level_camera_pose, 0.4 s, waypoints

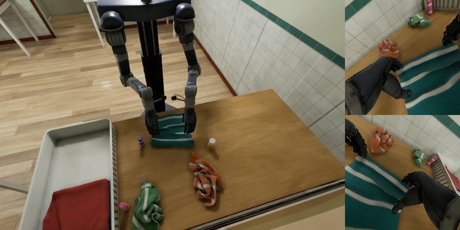R -107 850 531, 15 99 -2, 11 -3 -99, 81, tips 15 -2 124, 21 94 126, 4 94 125, -12 93 121, -28 96 107. L 71 850 539, -14 99 -4, -11 3 99, 73, tips 15 -5 124, 21 -92 126, 4 -94 125, -12 -95 122, -28 -97 106. Base. Camera 1733, -1 80 59, 100 1 0
R473712383515599498511497401081t500500500i500500500m500500500r500500500l500500500 L518712385486599496489503599073t500500500i500500500m500500500r500500500l500500500 B500500500

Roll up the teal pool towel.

R472714388516599500514498401054t499511500i500482500m500480500r500480500l500482503 L516714394487599496492503600039t500485500i500518499m500520500r500520500l501517503
